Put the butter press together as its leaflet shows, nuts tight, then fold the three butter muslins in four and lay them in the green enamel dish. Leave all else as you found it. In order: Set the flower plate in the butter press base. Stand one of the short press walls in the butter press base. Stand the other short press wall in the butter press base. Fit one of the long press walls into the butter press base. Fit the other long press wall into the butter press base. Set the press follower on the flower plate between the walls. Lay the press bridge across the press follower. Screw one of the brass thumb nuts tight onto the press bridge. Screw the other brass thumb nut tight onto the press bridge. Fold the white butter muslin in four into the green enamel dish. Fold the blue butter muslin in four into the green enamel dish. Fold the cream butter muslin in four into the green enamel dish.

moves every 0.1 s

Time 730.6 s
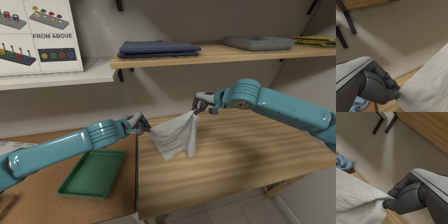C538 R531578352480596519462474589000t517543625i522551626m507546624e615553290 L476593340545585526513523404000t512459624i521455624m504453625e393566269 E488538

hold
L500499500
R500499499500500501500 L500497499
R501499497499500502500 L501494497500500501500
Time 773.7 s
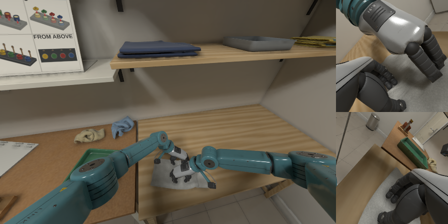C538 R514653308498600500400498503030t515517625i521563626m504562626e603581288 L515653330502600500400502504034t515482625i521433626m504432625e453579280 E488538

Rt500508500i500494500m500494500 Lt500494500i500506500m500505500
R500502500t500509499i500494499m500494499 Lt500499500i500506500m500505500
Rt500509499i500494499m500494499 L499503499i500507500m500505500
Rt501509500i500495500m500494500 Li500507500m500505500
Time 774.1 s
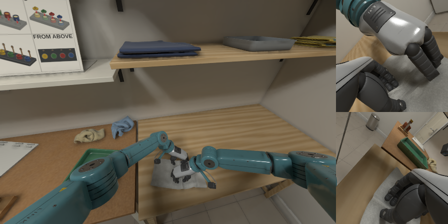C538 R514653308498600500400498503015t515526624i521556625m504555625e603581288 L515653329502600500400502504028t515482625i521439626m504438625e453579280 E488538

R500502499i500496500 Li500508499m500505500
R500503499t501506500i500496500m500495500 Li500508499m500505500
Rt500508500i500495500m500494500 Li500507499m500505500
R500503500t500508500i500495500 Li500506500m500505500
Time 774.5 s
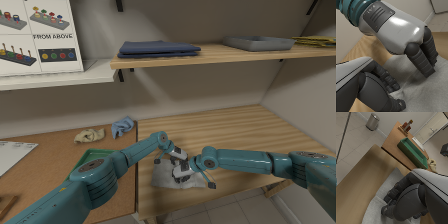C538 R514653308497600500400497503004t515531625i521551626m504549626e603581288 L515653330502600500400502504021t515481625i521447626m504444625e452579280 E488538

Rt500508500i500495499 Li500506499m500505500
R500503500t501515496i499491497m500495498 Li500505499m500505500
Rt503527490i498484493m501491495 Lm500505500
Rt504535484i497478489m501488493 Lm500505500
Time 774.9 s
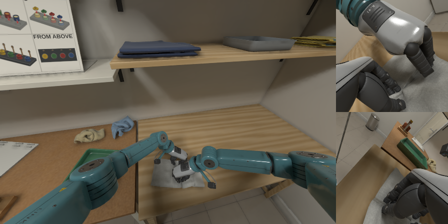C538 R514653308497600500400497503000t514534625i519549625m504548626e603581288 L515653329502600500400502504015t515481625i521453625m504450625e453579280 E488538

Lt501488499i499503499m500502499
R501502499 Lt502476495i499511495m501505497
Lt503466490i498517491m501508495
R500503499 Lt503470489i497516491m501509495
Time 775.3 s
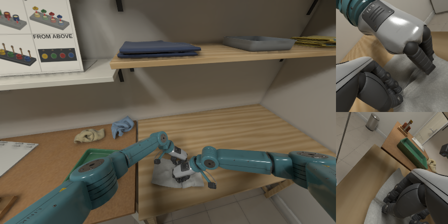C538 R514653308497600500400497503000t515534625i521548625m506548626e603581288 L515653329502600500400502504000t515470623i522457623m505453624e453579280 E488538

Li496514493m500509496
L499503501i497516492m501509496
Lt503472490m501509496
Lt503471489
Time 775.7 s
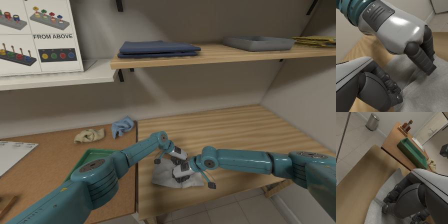C538 R514653308497600500400497503000t515534625i521548625m506548626e603581288 L515653330502600500400502504000t515470624i521457623m504455624e453579280 E488538

R500504499 Lt503470489
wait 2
R501503500
hold
L498503500
hold
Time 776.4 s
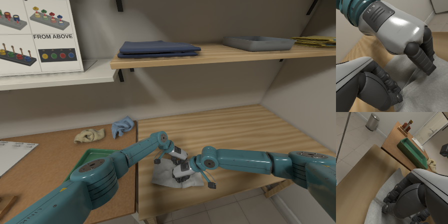C538 R514653308497600500400497503000t515534625i521548625m506548626e603581288 L515653330502600500400502504000t515469624i521456624m504455625e453579280 E488538

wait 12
R500502499 L499502500
R500500499 L498500500
R500497499 L498497500
R500494500 L498494500
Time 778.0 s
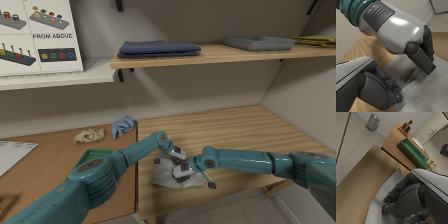C538 R514652308497600500400497503000t515534625i521548625m506548626e603581287 L515653329502600500400502504000t515468624i521455624m504455624e451579280 E488538

R500492500 L499492500
R501492500 L500491500
R500492500 L500492500
R500493499 L499492500
